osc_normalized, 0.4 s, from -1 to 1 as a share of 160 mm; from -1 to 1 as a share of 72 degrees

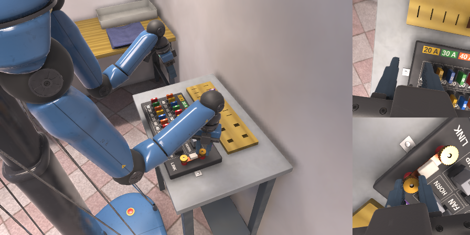R 435 -89 69, -14 1 -99, -87 48 12, 25. L 466 330 147, 21 0 -98, 0 -100 0, 40. Base. Camera 188 -635 806, 20 70 -69, 94 -34 -7

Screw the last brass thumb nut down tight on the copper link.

[0.000, 0.000, -0.005, -0.052, 0.001, -0.336, 0.59, 0.000, 0.000, 0.000, 0.000, 0.000, 0.000, 0.14, 0.000, 0.000, 0.000]
